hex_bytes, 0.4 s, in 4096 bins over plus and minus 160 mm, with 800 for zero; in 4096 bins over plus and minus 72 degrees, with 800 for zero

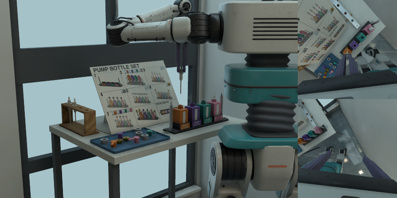R 610 45 1605, 0 100 0, 100 0 0, 128. L 136 210 1594, 0 100 -1, 100 0 -1, 11. Base. Camera 465, 0 21 98, 100 0 0

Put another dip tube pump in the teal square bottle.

800800800800800800000A6FC2F8B9800800800FFF800800800
